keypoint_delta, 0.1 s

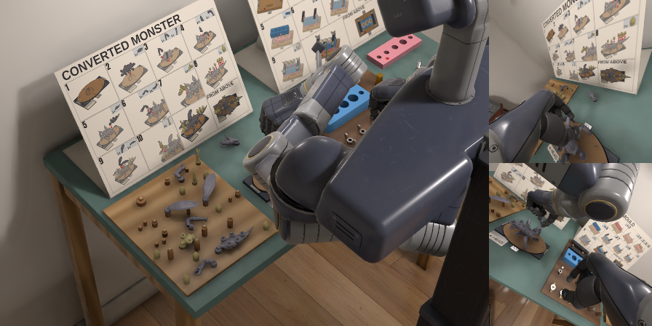R 315 1209 1243, 0 100 0, -66 0 75, 6, tips 15 32 125, 15 62 126, 6 44 74, -10 40 66, -21 39 60. L 85 1252 1259, -9 99 5, 98 9 16, 7, tips 15 -31 124, 15 -63 126, 6 -43 73, -10 -41 65, -21 -39 60. Base. Camera 1345, 1 73 68, 100 -1 0

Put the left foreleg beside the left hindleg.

R500500500503500496497500503t500500500i500500500m500500500r500500499l500500500 L485493482502501491492498501t500500500i499500500m500500501r500501501l500500500 B500500500
